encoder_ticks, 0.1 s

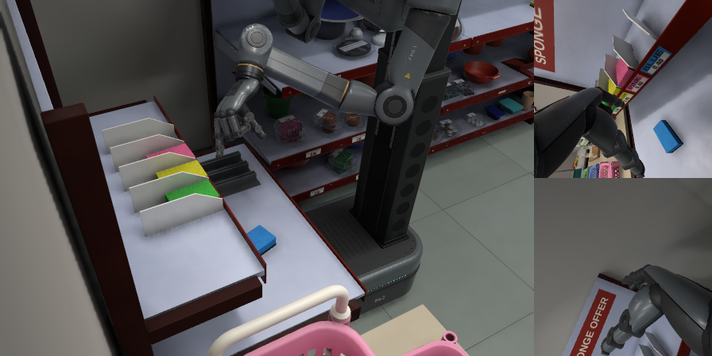R joints 8 7 -27 138 -23 -58 128, 544 -86 555, 70 70 15, 71 -67 -20, 96, tips 17 -13 122, 29 106 124, 6 107 125, -18 107 121. L joints 18 15 -30 103 -28 -102 35, 549 224 245, -9 47 -88, -95 -32 -8, 71, tips 17 13 122, 29 -104 124, 6 -44 75, -13 -40 66. Torso joints 762. Camera 884 1040 898, -33 -68 -65, -90 43 0
2141,2124,1739,3614,1784,1393,3503,96,17,-13,122,29,106,124,6,107,125,-18,107,121,2249,2215,1705,3225,1734,893,2448,71,17,13,122,29,-104,124,6,-44,75,-13,-40,66,762

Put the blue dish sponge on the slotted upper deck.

2142,2124,1739,3613,1783,1393,3503,96,17,-13,122,29,106,124,6,107,125,-18,107,121,2222,2231,1705,3155,1737,955,2516,70,17,13,122,29,-105,124,6,-44,75,-13,-40,67,762
